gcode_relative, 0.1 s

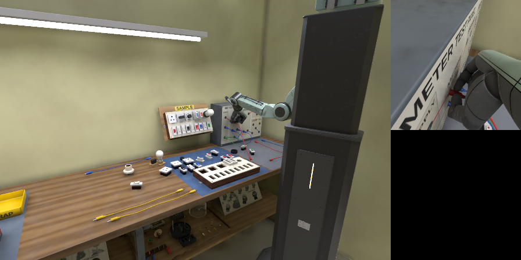R 323 648 174, 5 46 -89, 96 -28 -9, 0, tips 20 42 128, 24 68 132, 8 54 76, -13 51 68. Base. Camera -1071 -144 551, 74 62 -26, 64 -76 0

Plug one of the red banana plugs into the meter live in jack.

G91 G1 X-1.2 Y-5.0 Z3.4 A0.0 B0.0 C0.0 S1.9
M100 (thumb) 0.1 -1.8 0.1
M100 (index) -0.7 2.1 0.1
